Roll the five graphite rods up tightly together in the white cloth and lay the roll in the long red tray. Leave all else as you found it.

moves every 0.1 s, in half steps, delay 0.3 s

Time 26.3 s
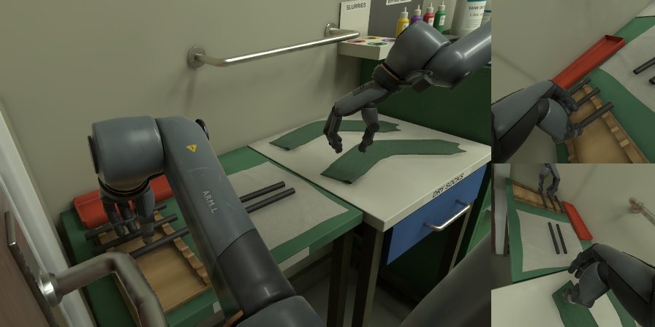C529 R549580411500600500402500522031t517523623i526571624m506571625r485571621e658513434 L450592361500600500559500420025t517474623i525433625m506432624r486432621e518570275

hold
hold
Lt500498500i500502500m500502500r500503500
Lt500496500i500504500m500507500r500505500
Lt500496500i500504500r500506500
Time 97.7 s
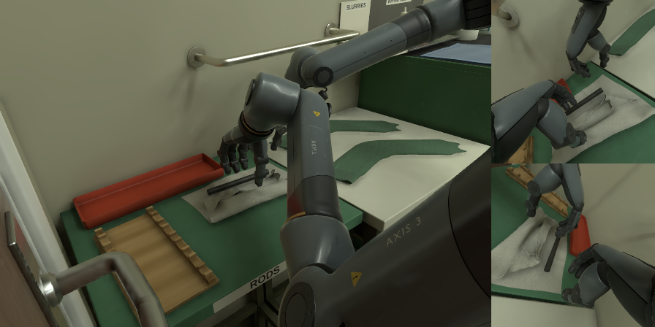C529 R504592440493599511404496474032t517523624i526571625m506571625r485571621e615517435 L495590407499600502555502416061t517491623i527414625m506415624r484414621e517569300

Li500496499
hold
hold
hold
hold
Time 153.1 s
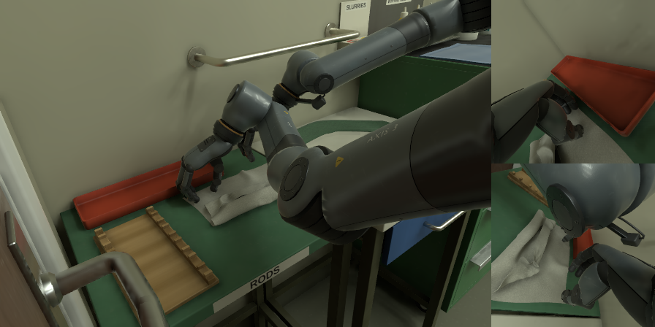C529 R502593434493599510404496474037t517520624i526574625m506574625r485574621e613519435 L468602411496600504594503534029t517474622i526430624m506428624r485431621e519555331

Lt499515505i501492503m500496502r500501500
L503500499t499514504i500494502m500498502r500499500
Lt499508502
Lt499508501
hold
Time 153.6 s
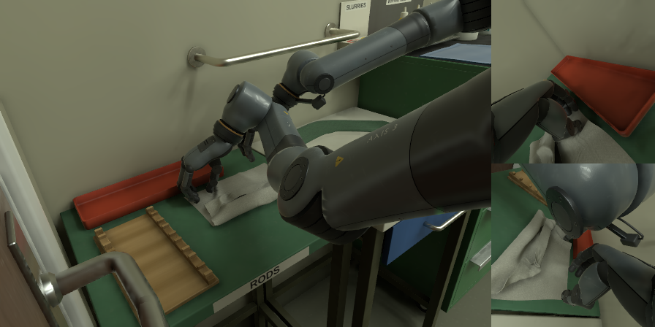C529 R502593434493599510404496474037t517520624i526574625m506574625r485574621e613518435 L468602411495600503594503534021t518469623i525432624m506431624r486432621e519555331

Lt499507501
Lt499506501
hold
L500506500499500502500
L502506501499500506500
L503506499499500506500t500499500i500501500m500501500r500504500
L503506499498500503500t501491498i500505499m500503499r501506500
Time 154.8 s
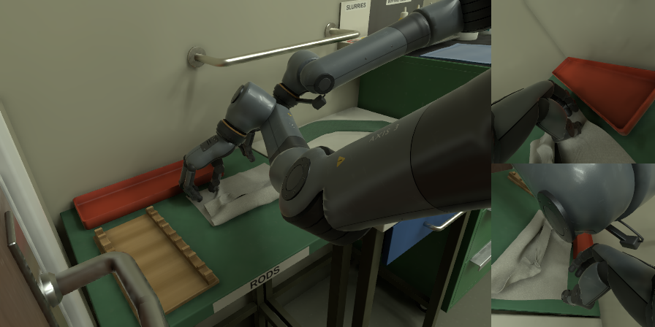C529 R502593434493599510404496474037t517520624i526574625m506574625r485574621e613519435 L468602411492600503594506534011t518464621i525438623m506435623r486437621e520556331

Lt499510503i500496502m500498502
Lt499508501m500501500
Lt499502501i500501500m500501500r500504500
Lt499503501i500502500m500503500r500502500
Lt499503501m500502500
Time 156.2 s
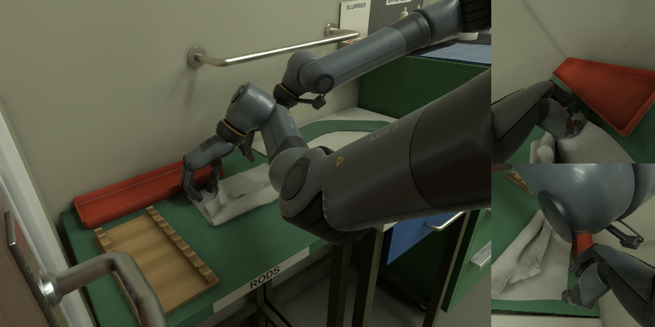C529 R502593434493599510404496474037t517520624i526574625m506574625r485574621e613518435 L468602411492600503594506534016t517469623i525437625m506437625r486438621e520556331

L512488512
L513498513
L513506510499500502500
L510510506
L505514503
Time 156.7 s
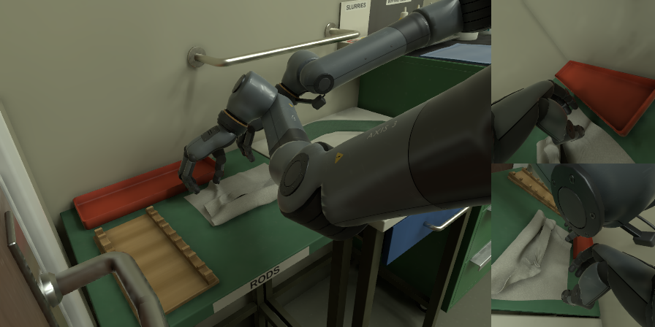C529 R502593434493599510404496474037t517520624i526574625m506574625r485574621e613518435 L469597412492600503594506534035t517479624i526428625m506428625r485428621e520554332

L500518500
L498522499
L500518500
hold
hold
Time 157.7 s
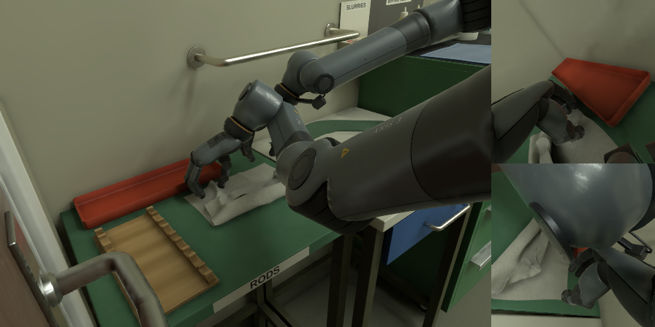C529 R502593434493599510404496474037t517520624i526574625m506574625r485574621e613519435 L471601414492600502594507534035t517479623i526427625m506427625r485428621e522554334

R501510503496500500500 L503504499t503474492i499515496m500508498
R502510501496500500500 Lt502479492i499512496m500508498r500504500
R502510501496500500500 L504498500t502485493i499510497m500508498r500504500
R502510501 L504498500t502487493i499511496m500507498r500505500
R500506500498500499500 L503500502t502487494i499513496m500506499r500504500
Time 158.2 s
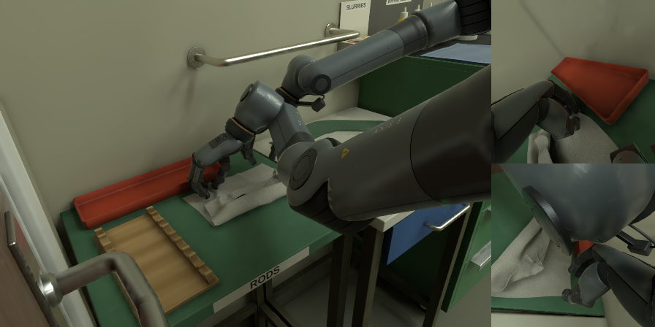C529 R502596434494600506404496474034t517521624i526572625m506573625r485572621e613520434 L472602414492600502594507534000t519454618i524443621m506436623r486435621e523555334

L503500502t502489496i499512496r500504500
Lt499515507i500495502m500496503
L504500500t500510507i500499502m500499503r500506500
Lm500500502
Lt500500502i500503501m500503501r501506500
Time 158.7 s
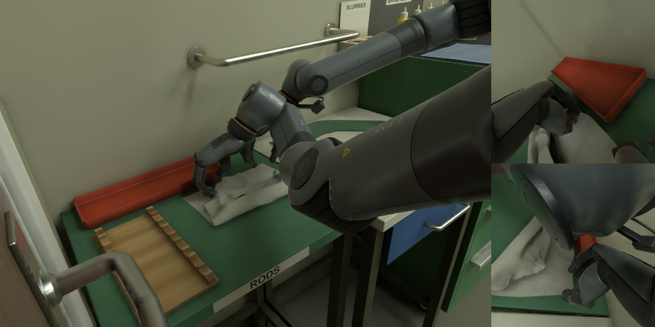C529 R502598434494600504404496474034t517521624i526572625m506573625r485572621e612521434 L473602414492600502594507534000t517451617i524443623m506444621r486441621e523555334

L500502500t500498501i500505500m500504500r501506500
Lt499497500i499505500m500505500r500505500
Lt500496500i499506500m500505500
Li499506499m500505500
Li499507498m500506500
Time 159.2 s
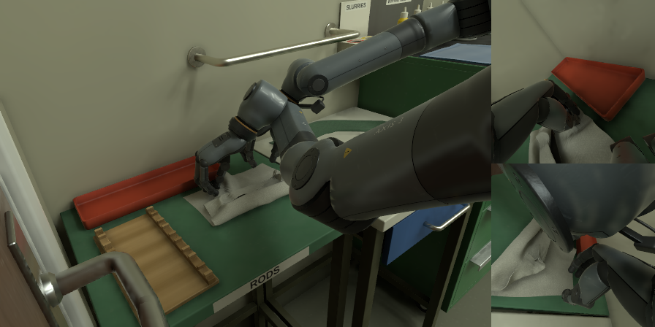C529 R502598434494600504404496474034t517521624i526572625m506573625r485572621e612521434 L474602415491600502594507534000t517458623i524444625m506444625r487449622e523555334

Lt501488496i499511497m500504498
Lt503473488i499518493m500507495
Lt506461479i498524488m500510493
L496492495
R500500500 L493480493t507465481i498522489
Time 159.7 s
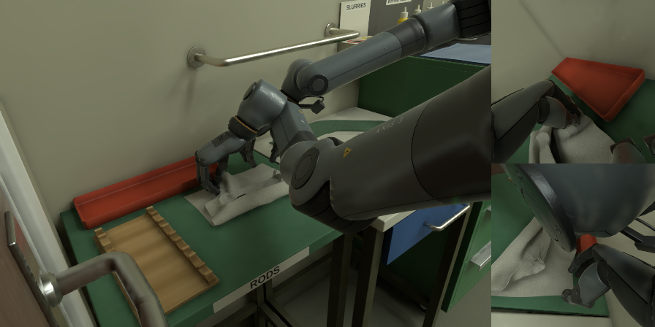C529 R502598434494600504404496474034t517521624i526572625m506573625r485572621e612521434 L474602415491600502594507534000t517457624i524447626m506450625r487452621e523555334

L488480493t505479489i499512494m500502497r499493501
L488488493499500497500t502508500i501491501m500489501r499484501
L487494490497500493500t501526501i502478500m500478501r498475500
L486496492497500493500t501528501i502479499m500482501r498482500
L486498492497500493500m500486500r499491499e487492499
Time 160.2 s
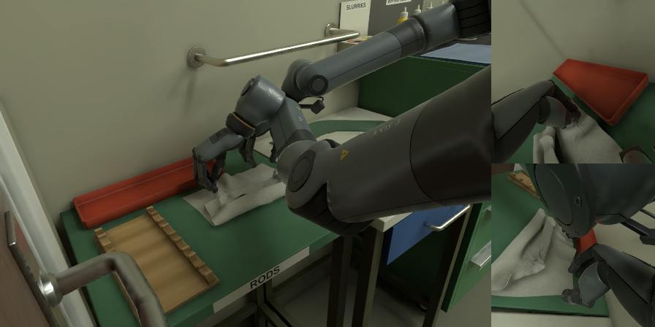C529 R502598434494600504404496474034t517521624i526572625m506573625r485572621e612521434 L472599413492600502594507534000t516453623i524447626m506447624r487448622e521555333

L488498493497500493500t500510499r499494499
L490498494t500504500
L493500496i500499500
L496502495m500499499
L498502496
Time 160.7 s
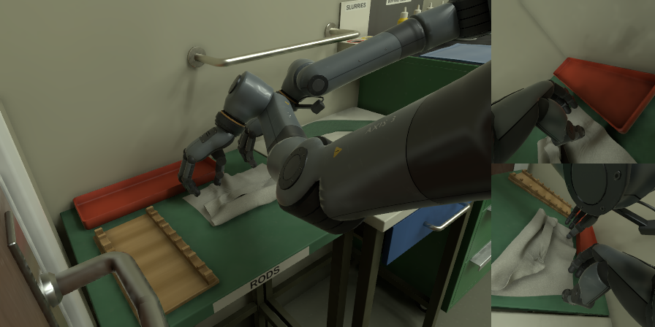C529 R502598434494600504404496474034t517521624i526572625m506573625r485572621e612521434 L469598411497600500594503534039t517481624i526425625m506425625r485427621e519553333

L497504498
L498506499
L498508499
L500512500
L500516500
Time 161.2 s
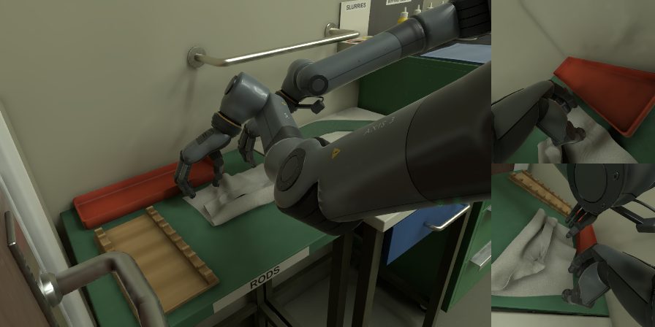C529 R502598434494600504404496474034t517521624i526572625m506573625r485572621e612521434 L468599410498600499594502534043t517483624i526424625m506424624r485424621e519553332

L500516500
L500512500
hold
hold
hold
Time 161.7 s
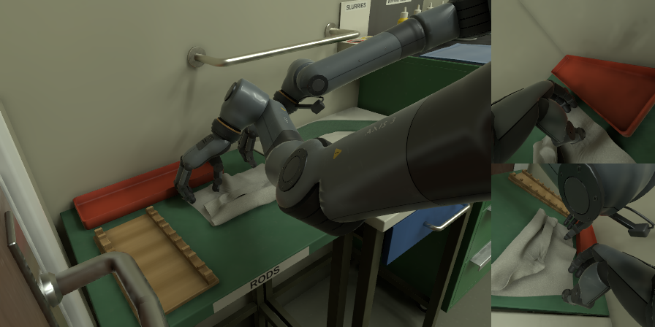C529 R502598434494600504404496474034t517521624i526572625m506573625r485572621e612521434 L467602410498600499594502534043t516483624i526424625m506424624r485424621e519554332

Lt501498500i500501500r500504500
Lt501492499i500504500m500501500r501506500
Lt502483497i499509499m500504500
Lt502478495i499511498m500506499
Lt503472491i499515496m500510498r500503500
L501504498499500502500t502479493i499513497m500509498r500504500
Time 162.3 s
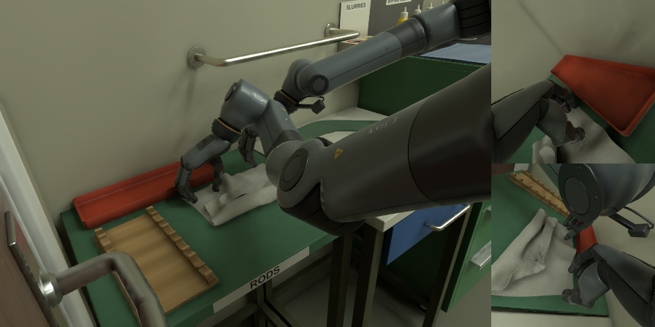C529 R502598434494600504404495474034t517521624i526572625m506573625r485572621e612521434 L468602411498600500594502534034t517477623i526428624m506425624r485429621e519554332

Lt501492498i500506499r500505500
Lt500503503i500500501m500502501r501506500
Lt499506503i500500501m500501501r501506500
Lt499508503i500499501
Lt499507503i500498501m500501501r500503500
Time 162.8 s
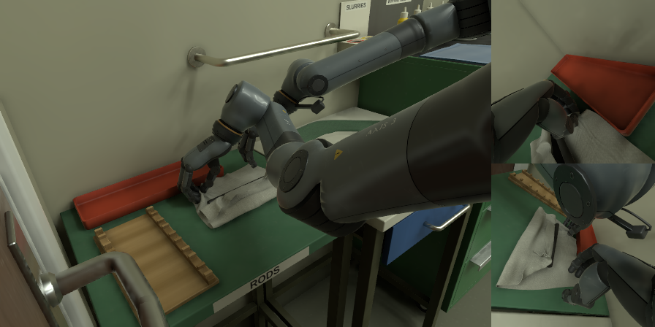C529 R502598434494600504404496474034t517521624i526572625m506573625r485572621e612521434 L468602410497600499594503534001t518455618i525440622m506435623r486435621e519554332

Lt500506502m500500501r500502500
Lt500505502i500497501
Li500498501r500501500
Li500498501r500501500
L500502500t499506502i500497501m500498501r500498500
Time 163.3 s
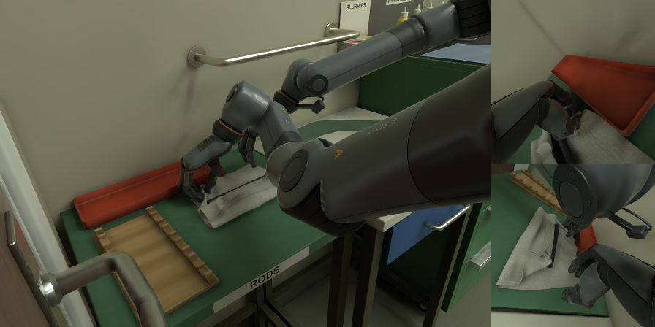C529 R502598434494600504404496474034t517521624i526572625m506573625r485572621e612521434 L468602410497600499594503534009t518463621i525439623m506436624r486440621e519554332

Lt499512502i501492501m500493501r499491500
L500498500t499516501i501488500m500490500r499491500
L500496500t500516501i501490500m500491500r499490500
L500488500t500512500r499491500
L501476498
L504472498t500501500
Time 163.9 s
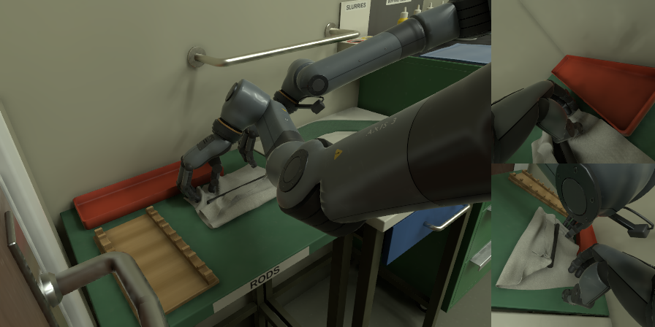C529 R502598434494600504404496474034t517521624i526572625m506573625r485572621e612521434 L468602410497600499594503534031t517475623i526429624m506428625r486432621e519554332

L505474496i500499500m500499500
L508478495500504500500t500505500i501493500m500494500r499494500
L510484495500512500500t500511500i501488500m500488500r499488500
L513488494499518497500t500516500i501484500m500484500r499485500
L518486494499524497500t500517500i502483500m500483500r499484500
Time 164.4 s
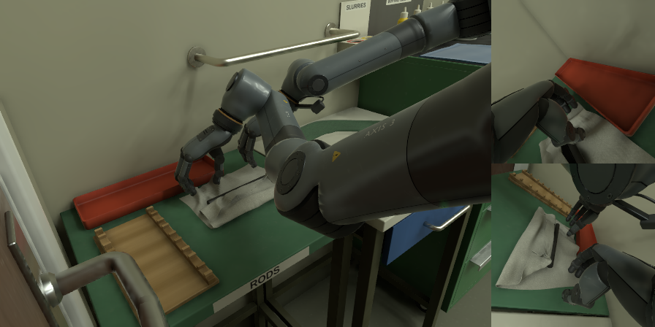C529 R502598434494600504404496474034t517521624i526572625m506573625r485572621e612521434 L469596410497600499594503533042t517483623i526425624m506424625r485424621e519554332

L520488494501530498500t500515500i501486501m500484500r499484500
L525490494501534498500t500511499
L525492494499536497500i500496499e485516460
L525492494499538497500e483512459
L526494492499538497500
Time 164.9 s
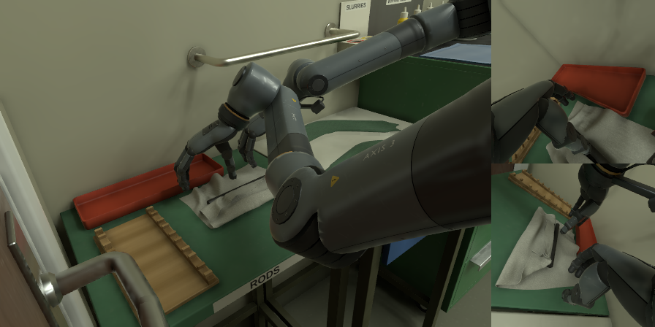C529 R502598434494600504404496474034t517521624i526572625m506573625r485572621e612521434 L473592408498600500599502512090t517506624i528400625m506400625r483400622e517558325

L526496492499538497500
L523498493501536498500
L522500495501534498500
L522502495500534500500
L523502493500534500500
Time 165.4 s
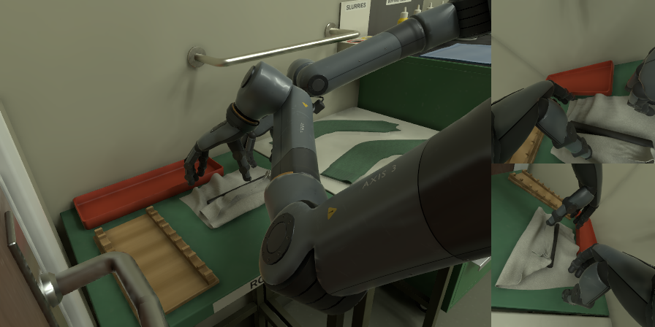C529 R502598434494600504404496474034t517521624i526572625m506573625r485572621e612521434 L481591407500600500597500474093t517509623i528402626m506398625r482398621e513563312

L525502494500534500500
L523504493500534500500
L525504494501536498500e486498466
L523506493501538498500
L523508493500538500500
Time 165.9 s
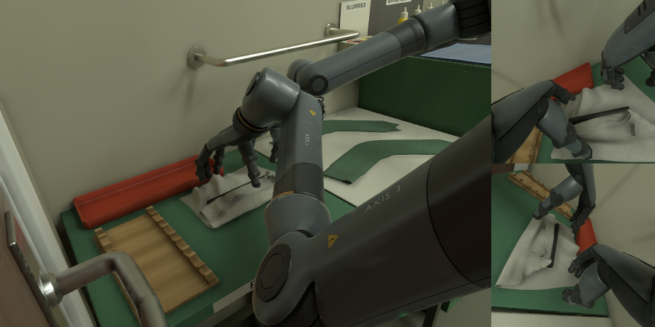C529 R502598434494600504404496474034t517521624i526572625m506573625r485572621e612521434 L487591405499600500583500445093t517509623i528402626m506398625r482398621e511564303

L525510494500536500500
L518506497501524498500
L505502499501510498500
hold
hold
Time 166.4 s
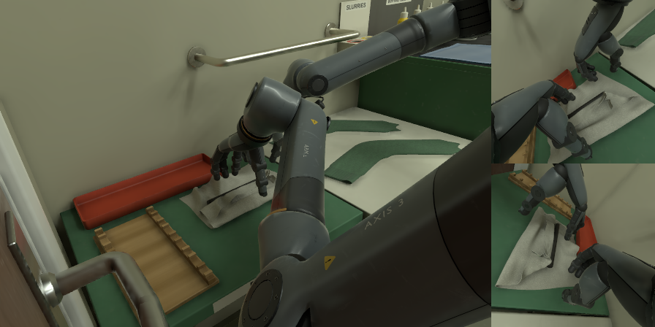C529 R502598434494600504404496474034t517521624i526572625m506573625r485572621e612521434 L493593404500600500562500422093t517509623i528402626m506398625r482398621e508564296

hold
L499510502
L498520503t500501500i501495499m500498500r500498500
L498522503500498500500
L499520502
L500520500
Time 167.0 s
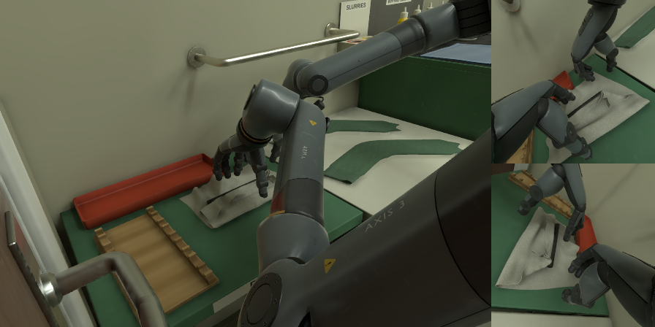C529 R502598434494600504404496474034t517521624i526572625m506573625r485572621e612521434 L493594404500600500561500421093t517509623i528402626m506398625r482398621e508564295

L500518500i500499500
L500514500
L500512500
hold
L500502500
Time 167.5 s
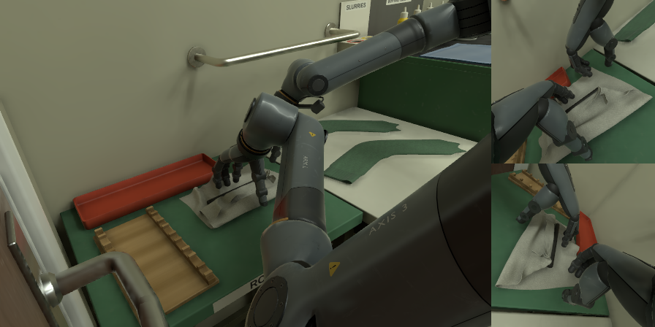C529 R502598434494600504404496474034t517521624i526572625m506573625r485572621e612521434 L493600404500600500562500422096t516510623i529397624m506396625r482396621e510565295

hold
hold
L501500498i500501500m500499500r500504500
Lt500496501i500502501m500501500r501506500
L502500497t500499501r500501500
Lt500494500i500502499m500504499r500504500
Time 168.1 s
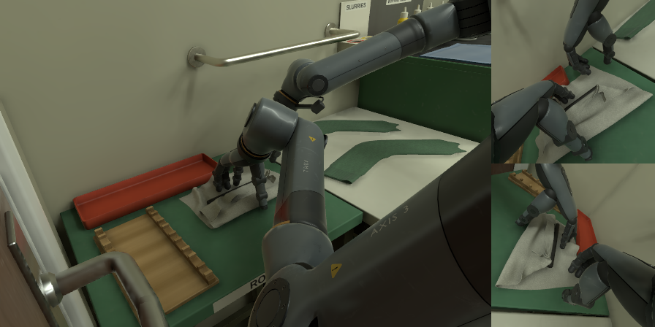C529 R502598434494600504404496474034t517521624i526572625m506573625r485572621e612521434 L493601404500600500562500422096t516510623i529397625m506396625r482396621e510565295

L502498497t500494500m500504499r500504500
Lt500496500i500503499m500505500
L502500497i500504500m500506501r500504500
Lt500498500i500505500m500506500r500504500
L502500497t500495499m500505500
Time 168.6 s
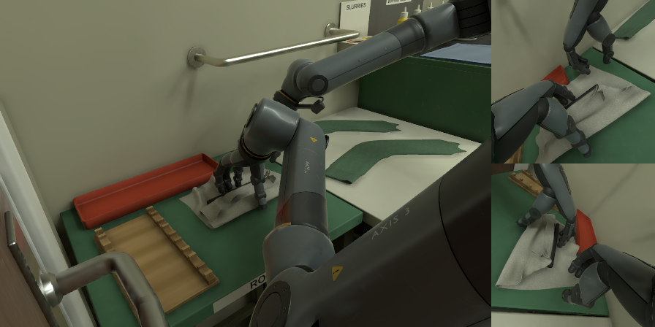C529 R502598434494600504404496474034t517521624i526572625m506573625r485572621e612521434 L493601404500600501562500422086t517504623i528403625m506400624r483403621e510566294

L502500497t500502500i500501500m500501500r500505500
L502500497t500496501i500505500m500503500r501507500
L502500497t500493501i499507500m500504500r501507500
L502500497t500490500i499507500m500505500r500501500
L504500498t500497500i500503500m500502500r500502500
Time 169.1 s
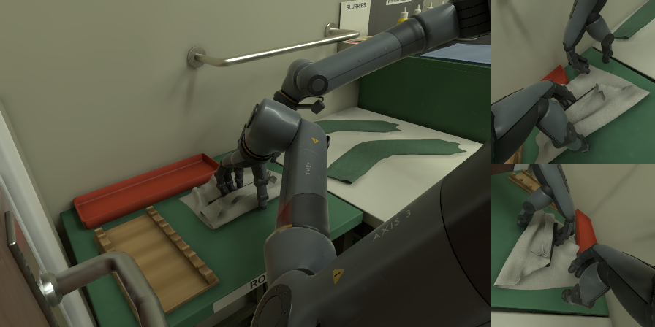C529 R502598434494600504404496474034t517521624i526572625m506573625r485572621e612521434 L493601403500600500562500422079t517502624i528408625m506406625r483409621e510566294

L504500498t500498500i500503500m500501500r500501500
Lt500496500i500504500m500502500r500501500
Lt500497500m500501500r500501500
Lt500496500i500504500m500502500
Lt501494500i500505500m500502500
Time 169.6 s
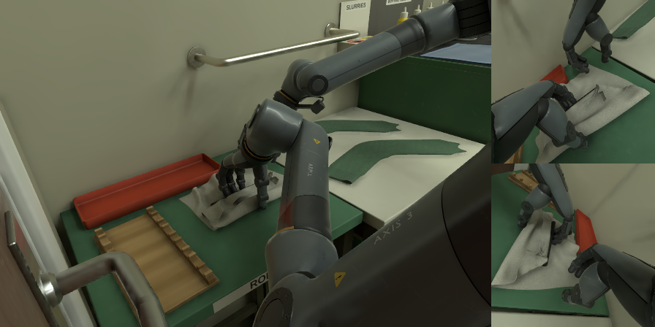C529 R502598434494600504404496474034t517521624i526572625m506573625r485572621e612521434 L494601402500600500562500422068t517496625i527413625m506411625r484413621e511566293

Lt501493500i500506500
L500500500t501492500m500503500
Li499507500
Lt500492500
Lm500503500
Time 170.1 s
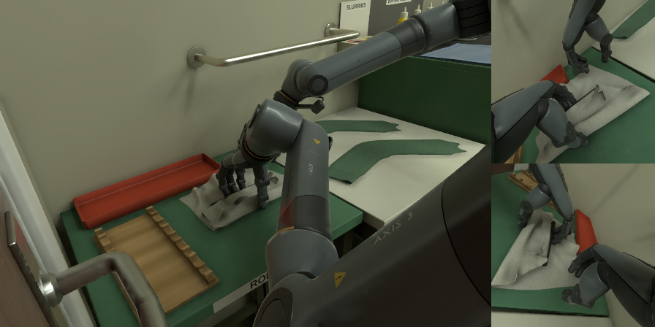C529 R502598434494600504404496474034t517521624i526572625m506573625r485572621e612521434 L494601402500600500562500422066t517495624i527413625m506412625r484413621e511566293

Lr500501500
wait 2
L501502498
L503502495
L507502488
L512502484
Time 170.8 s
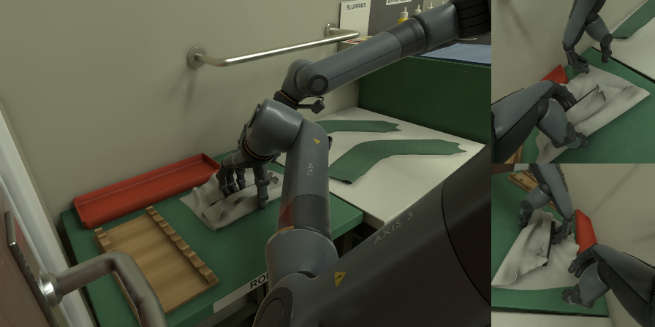C529 R502598434494600504404496474034t517521624i526572625m506573625r485572621e612521434 L494601402500600500562500422066t516495624i527414625m506413625r484414621e511566293

L513502482500502500500
L514502481
L513502480
L513502482
L513502482
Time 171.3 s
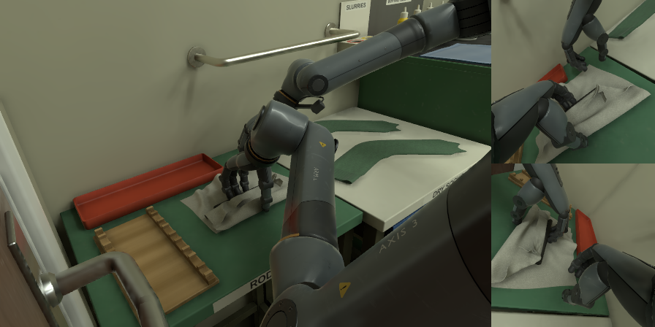C529 R502598434494600504404496474034t517521624i526572625m506573625r485572621e612521434 L496601399500600501562500421066t516495624i527414625m506413625r484414621e511567290

L514502481498502499500
L514502481
L511502481e497498482
L511500481500502500500
L511502486
